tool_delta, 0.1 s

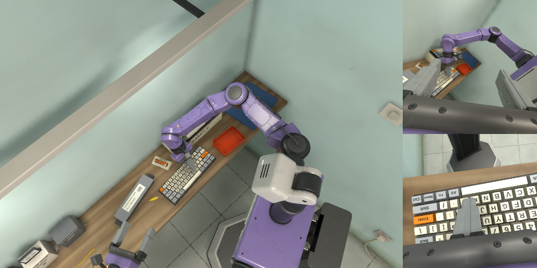R -74 1330 494, 42 83 -37, -65 -1 -76, 0. L -225 991 162, 34 14 93, 88 -41 -26, 94. Base. Camera 1376, -2 89 45, 100 3 0

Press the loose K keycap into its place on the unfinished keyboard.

R489496516501500500500 L501496502500500500500 B500500500
